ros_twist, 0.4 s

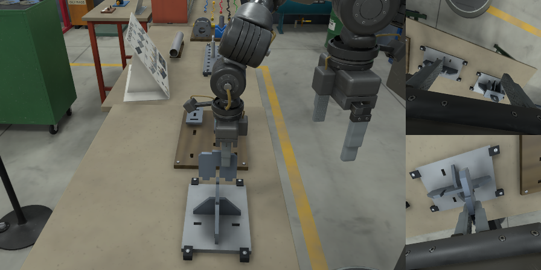R 569 -40 992, -1 0 -100, -17 -99 0, 8. L 423 142 1172, 0 0 -100, 0 100 0, 110. Camera 684 610 1482, -8 -84 -54, -100 9 0

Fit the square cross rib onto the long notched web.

right_twist: {linear: {x: 0.000, y: 0.010, z: -0.015}, angular: {x: 0.00, y: 0.00, z: 0.05}}
right_gripper: {position: 0.000}
left_twist: {linear: {x: 0.000, y: 0.000, z: 0.000}, angular: {x: 0.00, y: 0.00, z: 0.00}}
left_gripper: {position: 0.110}
